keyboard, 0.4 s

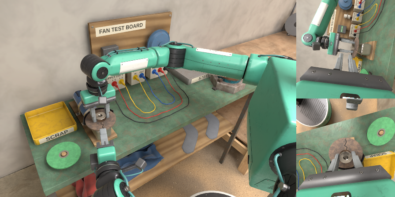R -146 541 575, 0 100 0, -86 0 -52, 39. L -112 508 453, -27 0 96, 0 100 0, 17. Camera 656, 4 61 79, 100 -6 0

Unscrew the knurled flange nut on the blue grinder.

R> i1 q49 x11
